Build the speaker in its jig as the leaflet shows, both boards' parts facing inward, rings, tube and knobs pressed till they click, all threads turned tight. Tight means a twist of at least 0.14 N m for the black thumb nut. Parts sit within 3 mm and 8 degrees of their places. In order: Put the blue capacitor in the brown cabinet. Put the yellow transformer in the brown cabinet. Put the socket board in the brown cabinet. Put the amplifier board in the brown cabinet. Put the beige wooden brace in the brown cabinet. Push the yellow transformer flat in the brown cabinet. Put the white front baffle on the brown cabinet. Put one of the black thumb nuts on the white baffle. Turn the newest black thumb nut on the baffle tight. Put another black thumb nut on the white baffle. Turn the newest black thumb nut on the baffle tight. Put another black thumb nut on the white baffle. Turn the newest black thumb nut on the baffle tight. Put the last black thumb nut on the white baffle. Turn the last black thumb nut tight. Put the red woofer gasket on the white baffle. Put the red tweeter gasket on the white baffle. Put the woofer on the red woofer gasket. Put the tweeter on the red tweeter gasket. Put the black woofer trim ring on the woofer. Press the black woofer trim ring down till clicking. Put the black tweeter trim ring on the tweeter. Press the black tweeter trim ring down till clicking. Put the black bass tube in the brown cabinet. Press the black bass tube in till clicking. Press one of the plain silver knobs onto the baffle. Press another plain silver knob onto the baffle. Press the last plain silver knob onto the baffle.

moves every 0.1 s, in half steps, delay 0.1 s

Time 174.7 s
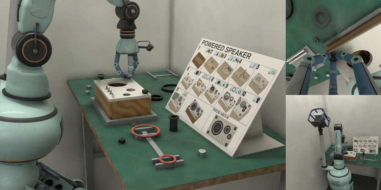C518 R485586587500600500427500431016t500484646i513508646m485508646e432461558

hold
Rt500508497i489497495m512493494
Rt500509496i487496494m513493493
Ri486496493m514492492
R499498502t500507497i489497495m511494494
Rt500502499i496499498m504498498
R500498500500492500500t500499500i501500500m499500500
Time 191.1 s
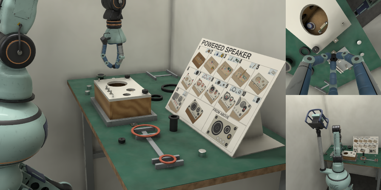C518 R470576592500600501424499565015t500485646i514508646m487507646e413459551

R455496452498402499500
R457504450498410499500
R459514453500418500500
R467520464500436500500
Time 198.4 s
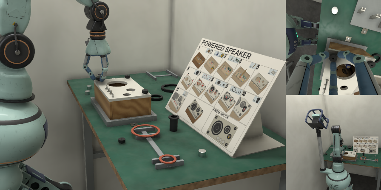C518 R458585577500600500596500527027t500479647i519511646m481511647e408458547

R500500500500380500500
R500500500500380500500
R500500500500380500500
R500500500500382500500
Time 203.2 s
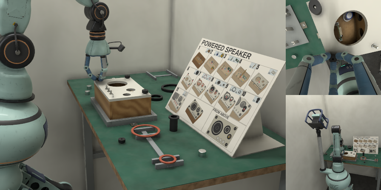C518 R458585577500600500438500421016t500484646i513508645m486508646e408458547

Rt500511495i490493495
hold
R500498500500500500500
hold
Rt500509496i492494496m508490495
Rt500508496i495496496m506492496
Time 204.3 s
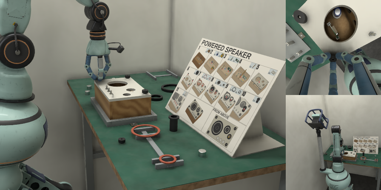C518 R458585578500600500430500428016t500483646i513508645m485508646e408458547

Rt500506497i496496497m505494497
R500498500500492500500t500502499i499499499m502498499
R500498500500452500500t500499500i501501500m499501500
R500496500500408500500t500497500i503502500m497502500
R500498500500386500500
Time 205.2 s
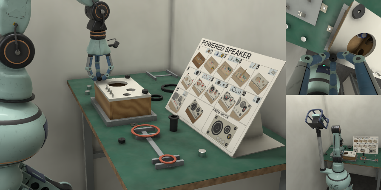C518 R458585578500600500536500407023t500480646i516510645m482510646e408458547

R500500500500382500500t500498501m499501500
R500500500502380501500
R500500500502382501500
R501500498500384500500
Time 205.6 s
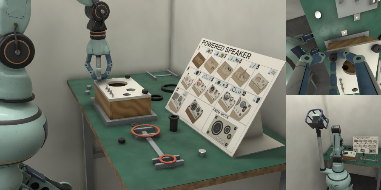C518 R458585578500600500598500480027t500478647i518511646m481510646e408458547

R500500500500382500500i501500500
R500500500500382500500
R500500500500382500500
R500500500500384500500
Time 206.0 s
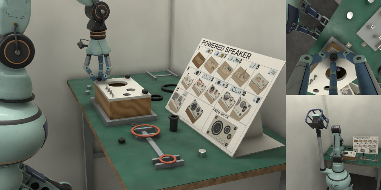C518 R458585578500600500577500564027t500478647i519511646m481510647e408458547

R500500500500382500500
R500500500500380500500
R500500500500382500500
R500500500500384500500
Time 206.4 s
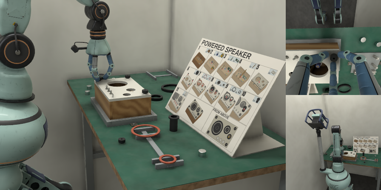C518 R458585578500600500509500600028t500478647i519511646m481510647e408458547

R500500500500382500500
R500500500500380500500
R500500500500382500500
R500500500502384501500
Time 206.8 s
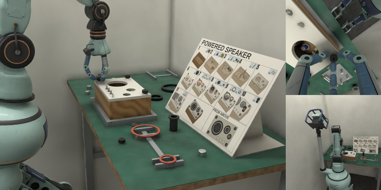C518 R458585578500600500428500570028t500478647i519511646m481510647e408458547

R500500500502382501500
R500500500501382498500
R500500500501388498500
R500500500500430500500
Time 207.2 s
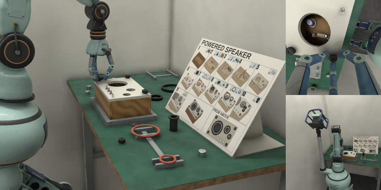C518 R458585578500600500402500480028t500478647i519511646m481510647e408458547

R500500500500476500500
hold
hold
hold
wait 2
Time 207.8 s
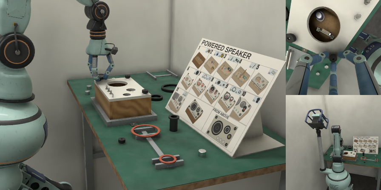C518 R458585578500600500405500469028t500478647i519511646m481510647e408458547

R500502500
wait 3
Rt500506500i496498500m504498500
hold
Rt500506500m504498500
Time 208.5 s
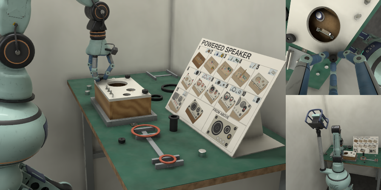C518 R458585578500600500405500469026t500479647i519510646m481510647e408458547

R500500500500508500500t500501500i499500500m501500500
R500500500500550500500t500505497i495497497m506497497
R500500500500594500500t500507496i492496496m509495495
R500500500500614500500t500506497i493497497m507495496
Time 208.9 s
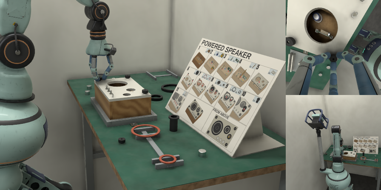C518 R458585578500600500401500485019t500483647i515509646m485510647e408458547

R500500500499620502500t500506498i492497497m507493496
R500500500499620502500t500507497i491496496m508492495
R500500500500618500500t500508496i489495495m510491494
R500500500500618500500t500509496i488494494m511491494
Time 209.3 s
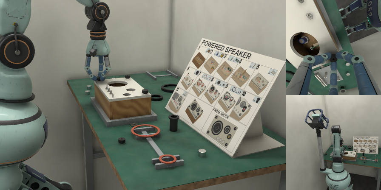C518 R458585578500600500434500575016t500485646i514508646m486509646e408458547

R502500501500618500500t500510495i487493493m513490493
R503500499500618500500
R503498499500618500500i486494493m512490493
R503498499499620502500
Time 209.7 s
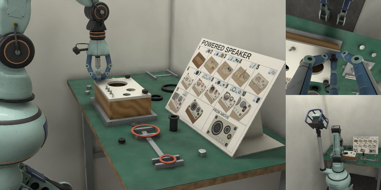C518 R458585578500600500517500599016t500485646i515508646m487509646e408458547

R503500499499618502500
R503500499500618500500
R501498498500618500500m510489493
R501498498500618500500
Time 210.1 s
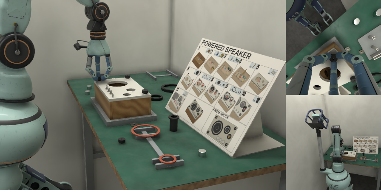C518 R458585578500600500587500549016t500485646i515508646m487509646e408458547

R501500498500618500500
R501500498500620500500
R501498498500618500500
R501498498499618502500
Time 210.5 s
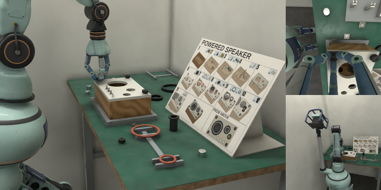C518 R458585578500600500593500462016t500484646i514507646m486508646e408458547

R501500498499620502500
R501500498500620500500
R499498497498618499500
R499498497498618499500
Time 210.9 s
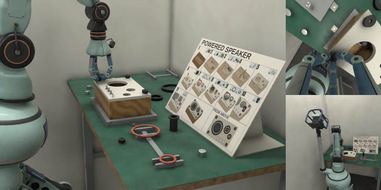C518 R458585578500600501539501408016t500484646i513507645m486507646e408458548

R500500500500618500500
R500498500500618500500
R500498500500610500500
R500498500500570500500
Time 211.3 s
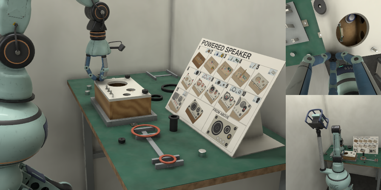C518 R458585578500600500443500417016t500484646i513508645m485507646e408458547

hold
R500498500500504500500
hold
hold
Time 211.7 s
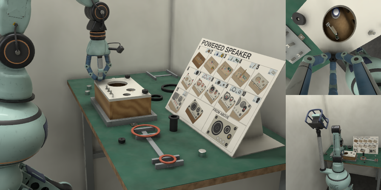C518 R458585577500600500428500431016t500484646i513508645m485507646e408458547

Ri489494494
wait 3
R500496500t500506498i494497497m507495497
R500496500500492500500t500499500i499500500m501500500
R500498500500452500500t500498500i502501500m498501500
R500498500500406500500t500496500i503502500m497502500
R500498500500386500500m498502499
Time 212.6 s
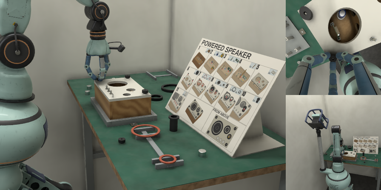C518 R458585578500600500447500415019t500482647i514509646m483508647e408458547

R500500500500382500500i502501500
R500500500500382500500t500499500i502501500
R500500500500382500500t500499500
R500500500500380500500i502501501m499501501
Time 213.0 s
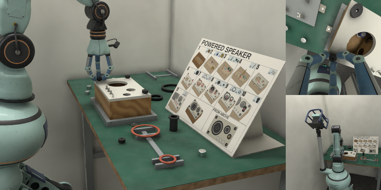C518 R458585578500600500544500410025t500479647i517510646m481510646e408458547

R500500500500382500500t500499500i502501501
R500500500502380501500
R500500500502382501500m500501500
R500500500500382500500
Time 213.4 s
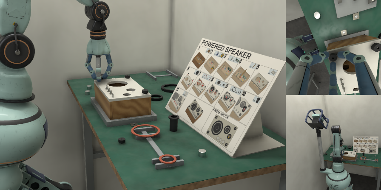C518 R458585578500600500597500477027t500478647i519511646m481511647e408458547

R500500500500380500500
R500500500500382500500
R500500500500380500500
R500500500500382500500
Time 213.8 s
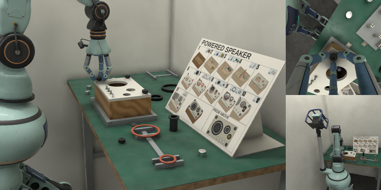C518 R458585578500600500578500562027t500478647i519511647m481511647e408458547

R500500500500380500500
R500500500500382500500
R500500500500382500500
R500500500500380500500
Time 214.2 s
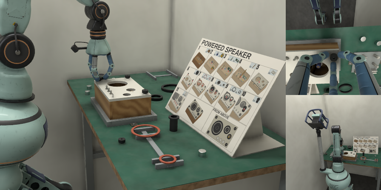C518 R458585578500600500500500600027t500478647i519511647m481511647e408458547

R500500500500382500500
R500500500500382500500
R500500500502380501500
R500500500502382501500
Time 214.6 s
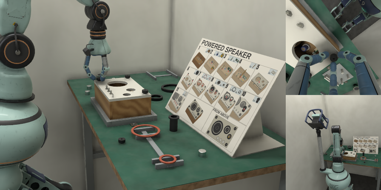C518 R458585578500600500422500562027t500478647i519511647m481511647e408458547

R500500500501382498500
R500500500501382498500
R500500500500388500500
R500500500500432500500
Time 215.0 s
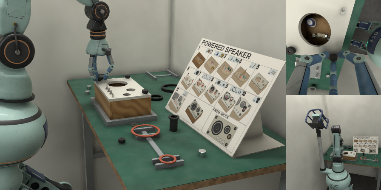C518 R458585578500600500401500490027t500478647i519511647m481511647e408458547

R500500500500474500500
hold
hold
hold
hold
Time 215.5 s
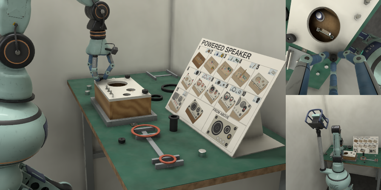C518 R458585578500600500405500470027t500478647i519511647m481511647e408458547

R500502500
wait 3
Rt500505500i496497500m504498500
R500502500
Rt500505500i496497500m504498500
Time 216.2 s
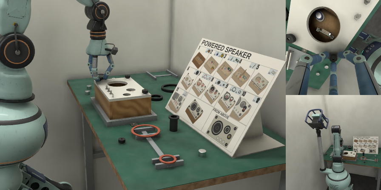C518 R458585578500600500405500470026t500479647i518511647m481511647e408458547

R500502500500508500500t500501499i498499499m501499499
R500500500500550500500t500504498i495497497m506497497
R500500500500594500500t500507496i491495495m509494495
R500500500500616500500t500508497i490495495m510494495
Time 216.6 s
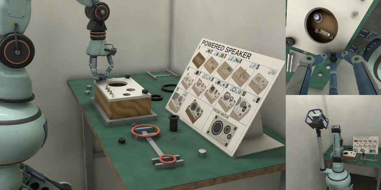C518 R458585578500600500400500495018t500484646i515507646m485510646e408458548

R500500500500618500500t500508497i488496495m510492495
R500498500500618500500t500508497i487496494m511491494
R500498500500620500500t500509496i485495493m512490493
R502500501500618500500
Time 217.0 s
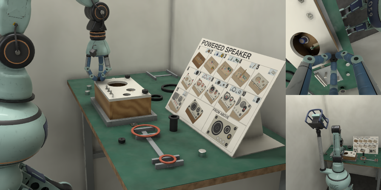C518 R458585577500600500434500575015t500485646i514506646m486509646e408458547

R502500501499618502500
R502498501499620502500i485496493
R502498501500618500500
R502500501500618500500
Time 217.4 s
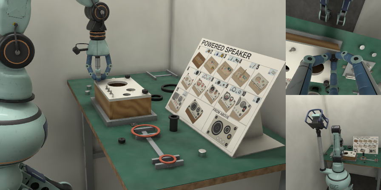C518 R458585578500600500517500599015t500485646i514506646m486509646e408458548

R503500499500618500500
R503498499500620500500
R503498499500620500500
R503500499500618500500
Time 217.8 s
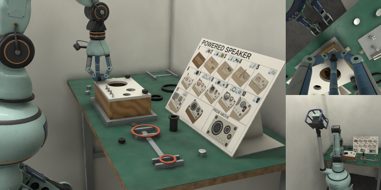C518 R458585578500600500581500558015t500485646i515506646m486509646e408458548

R503500499500618500500i484497492m511490493
R503498497500620500500
R503498497500618500500
R501500496500618500500
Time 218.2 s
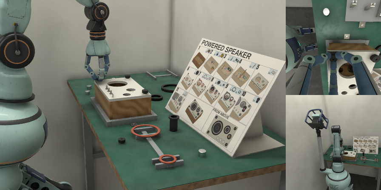C518 R458585578500600500596500472015t500484646i514506646m486508646e408458548

R501500498500618500500
R501498498500618500500i485498493m512492493
R501498498500618500500
R501498498499620502500
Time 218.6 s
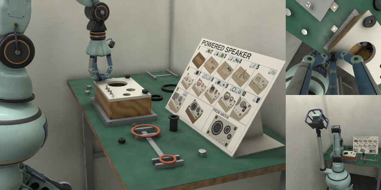C518 R458585578500600500529500404015t500484646i513507645m485508646e408458548

R499498497499620502500
R499498497498616499500
R498498499498610499500
R498498499500570500500t500510495i487497494
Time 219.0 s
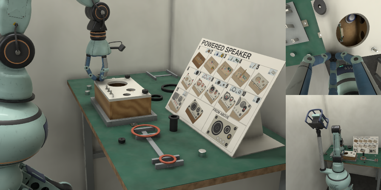C518 R458586578500600500444500417015t500484646i513507645m485508646e408458548

hold
hold
hold
R500498500500500500500t500505498i493498497m507496497
R500498500500492500500t500499500i499500500m500499500
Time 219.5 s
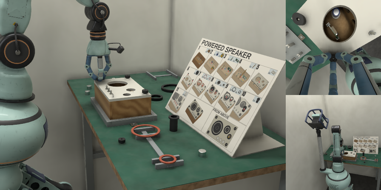C518 R458586578500600500428500431015t500485646i513507646m485508646e408458548

R500498500500450500500t500498500i502501500m498501500
R498498499500406500500t500496500i503502500m497502500
R498498499500386500500
R500498500500382500500
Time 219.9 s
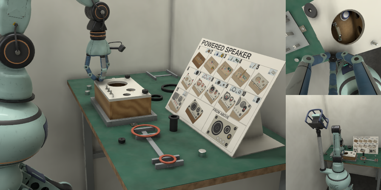C518 R458585578500600500457500410020t500482646i515508646m482509646e408458547

R502500501500382500500t500498500i502501500
R500500500500380500500i502501500
R500500500500382500500
R500500500502380501500t500499500i502501500m500501500
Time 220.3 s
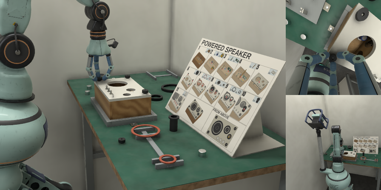C518 R458585577500600500554500416025t500479646i517510646m481510646e408458547

R500500500502382501500
R500500500500380500500
R500500500500380500500
R500500500500382500500i500500501
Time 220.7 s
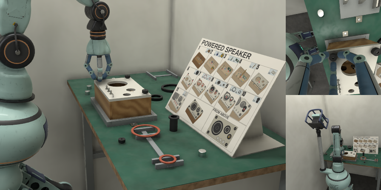C518 R458585578500600500599500490027t500478646i519511646m481511646e408458547

R500500500500384500500
R500500500500380500500
R500500500500380500500
R500500500500382500500
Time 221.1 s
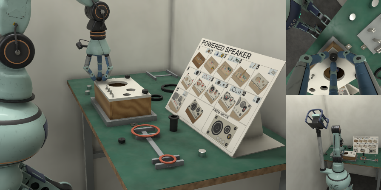C518 R458585578500600500570500571027t500478646i519511647m481511646e408458547

R500500500500382500500
R500500500500382500500
R500500500500384500500
R500500500500382500500
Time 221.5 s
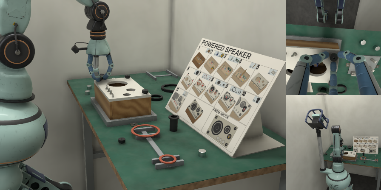C518 R458585578500600500489500599027t500478646i519511647m481511646e408458547

R500500500500380500500
R500500500500380500500
R500500500500382500500
R500500500500382500500
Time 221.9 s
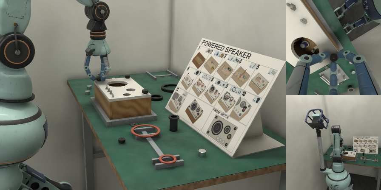C518 R458585578500600500415500553027t500478646i519511647m481511646e408458547

R500500500502382501500
R500500500502390501500
R500500500501430498500
R500500500501474498500
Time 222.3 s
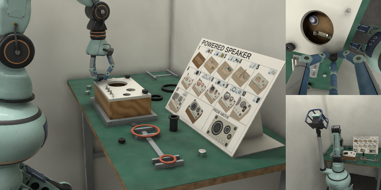C518 R458585578500600500403500474027t500478646i519511647m481511646e408458547

R500500500500496500500
hold
hold
R498502499t500504500i495497500m504497500
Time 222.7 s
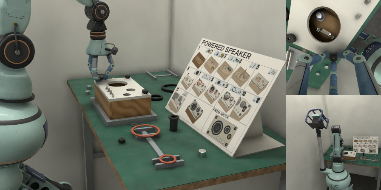C518 R458585578500600500405500469027t500478646i519511647m481511646e408458547

R498502499500502500500
R500502500
R500502500500508500500t500499500i498499499m501500499
R500502500500548500500t500503499i494496497m506497497
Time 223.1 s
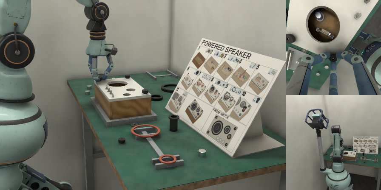C518 R458585578500600500404500471019t500482646i515508647m484509647e408458547

R500500500500594500500t500508496i488494493m511494494
R500500500500616500500t500508497i489495494
R502500501500618500500t500508496i487495493m511492494
R502498501499620502500t500509496i485494492m513490492
